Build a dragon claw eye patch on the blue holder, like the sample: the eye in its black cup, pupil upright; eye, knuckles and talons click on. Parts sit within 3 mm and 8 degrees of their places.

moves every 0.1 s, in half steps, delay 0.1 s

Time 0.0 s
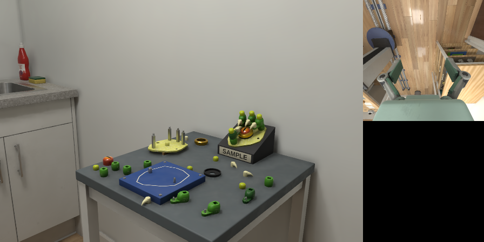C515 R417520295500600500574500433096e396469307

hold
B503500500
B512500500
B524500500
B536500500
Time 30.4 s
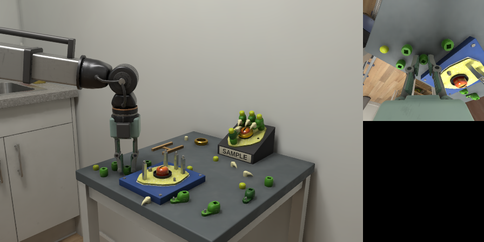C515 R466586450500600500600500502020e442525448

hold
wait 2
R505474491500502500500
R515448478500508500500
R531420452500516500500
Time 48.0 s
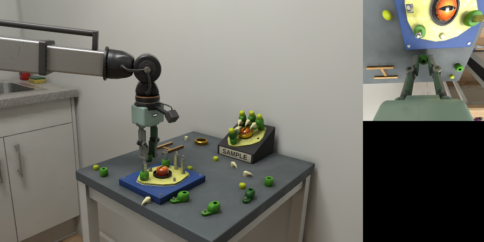C515 R481575457500600500435500424021e458514453

R592416422500454500500
R596448419500452500500
R589480425500456500500
R562514447498468499500
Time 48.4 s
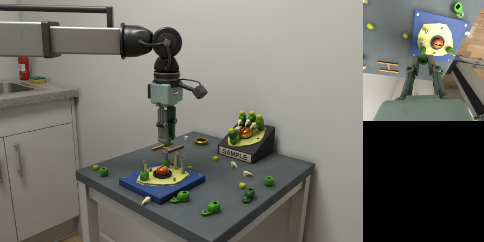C515 R497562444500600501457500410020e474505442

R536534469498482499500
R513532488
R504516495
hold
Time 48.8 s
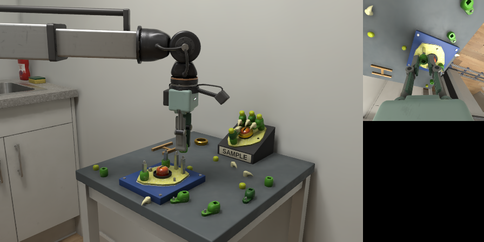C515 R503567438500600500467500406020e478509439

hold
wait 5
R500502500
R500506500498502499500
R497510501
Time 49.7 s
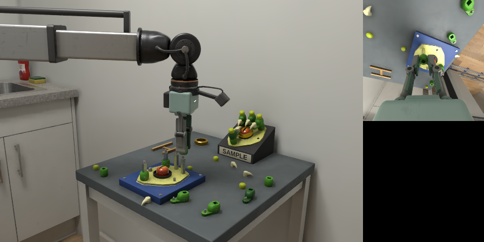C515 R503567438500600500467500406020e478509439

R497514501
R500514500
R500514500
R500514500
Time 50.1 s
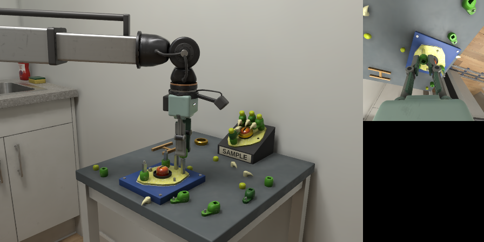C515 R503569438500600499466499406020e478511439

R500514500
R500514500
R500514500
R500514500
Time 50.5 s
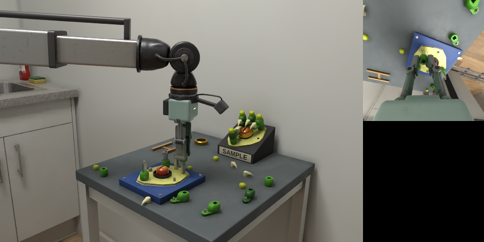C515 R503572438500600499466499406020e478514439

R500514500
R500514500
R500514500
R500514500
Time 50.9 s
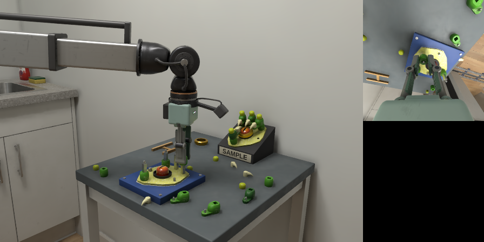C515 R503574438500600499466499406020e478516439

R500514500
R500514500
R500514500
R500514500
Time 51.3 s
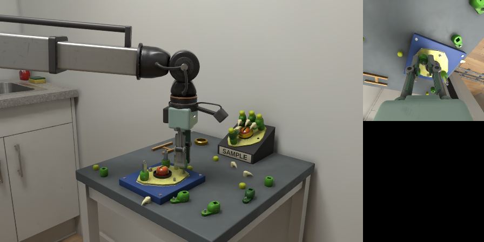C515 R503577438500600499466499406020e478518439

R500514500
R500514500
R500514500
R500512500
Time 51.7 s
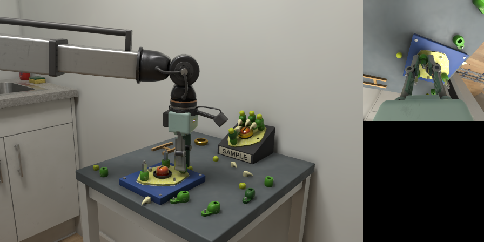C515 R503579438500600499466499406020e478520439

hold
hold
hold
R500500500499500502510
R500500500499500502506
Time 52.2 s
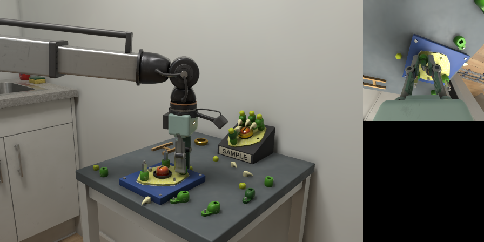C515 R503580438500600499466499406020e478521439

hold
hold
R500486500
R500460500503500499500
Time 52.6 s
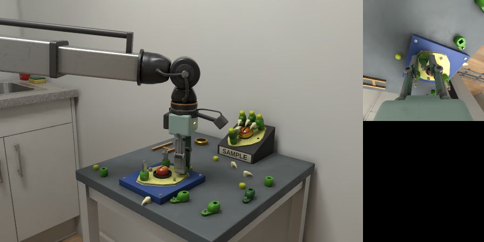C515 R503580438499600499466498406026e478520439

R494426500
R482394502503498499500
R450398508503494499503
R411436515500490500500
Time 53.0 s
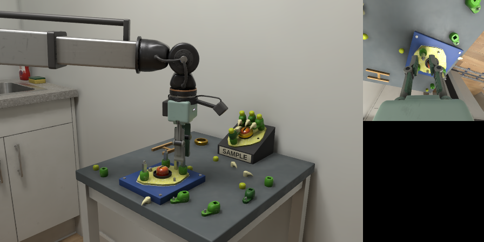C515 R501567438500600500467500406026e475507439

R376486521500488500504
R361524521500488500500
R358544522500488500500
R358552522500486500500
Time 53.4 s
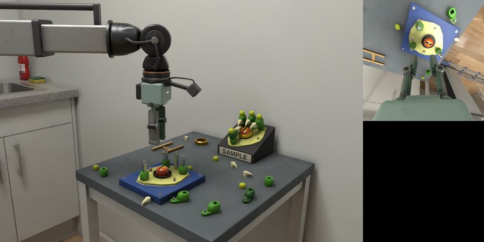C515 R481564442500600500473500404030e452508442

R367554521500486500500
R379556519499488502500
R404552514499492502503
R434550509499494502500
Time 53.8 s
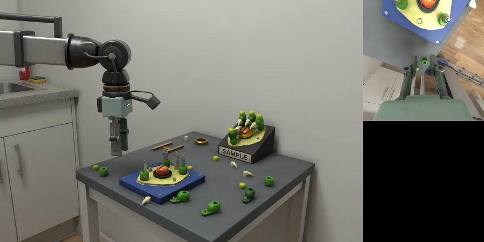C515 R458574445500600500481500402030e431516445

R464538505
R484522502502498501500
hold
hold
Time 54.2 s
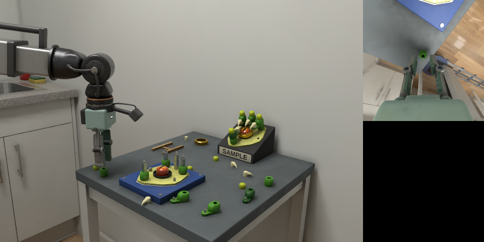C515 R452580446500600500483500402032e427520445

hold
hold
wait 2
R500512500500510500500
R500524500500518500500
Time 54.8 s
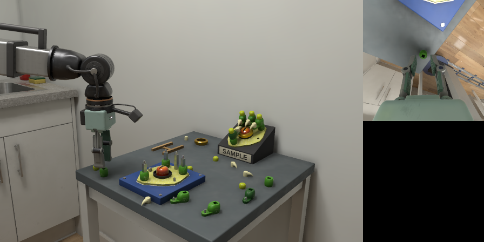C515 R452580446500600500481500402033e427520445

R500534500500518500500
R500534500
R500524500
hold
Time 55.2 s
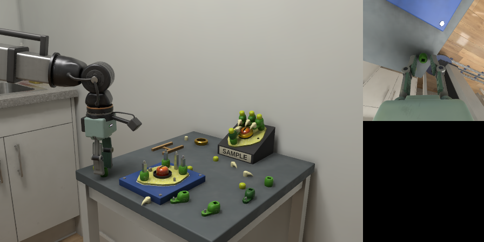C515 R452585446500600500474500403033e427524445

hold
hold
R500500500500500500477
hold
hold
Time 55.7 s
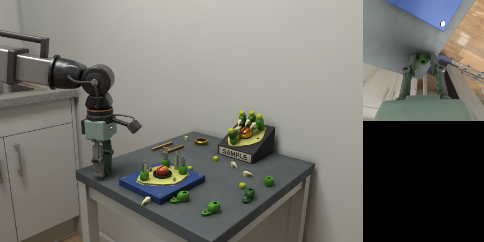C515 R452586446500600500474500404027e427525445

hold
hold
hold
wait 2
R517474500500502500500
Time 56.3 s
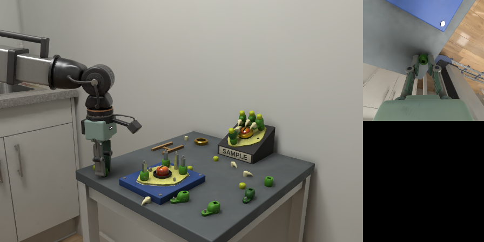C515 R452586446500600500474500404020e427525445

R541448499500506500500
R582428498500510500500
R619426497500516500500
R646430494500518500500
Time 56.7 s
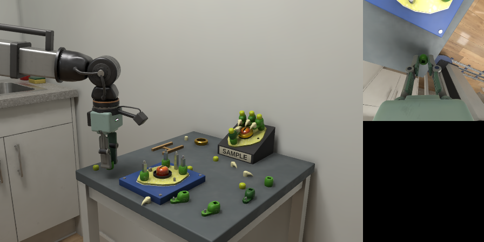C515 R460577446500600500470500405020e438516445

R655436494500520500500
R650444494500520500500
R639456496498518499500
R607484496498514499500
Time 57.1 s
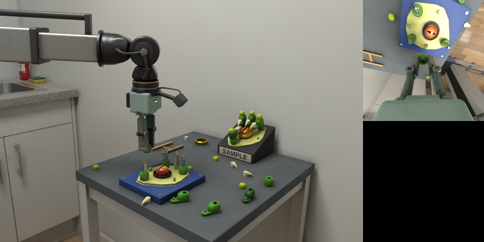C515 R486566445500600500459500409020e464508444

R572508498500510500500
R537516497
R515510499501502498500
hold
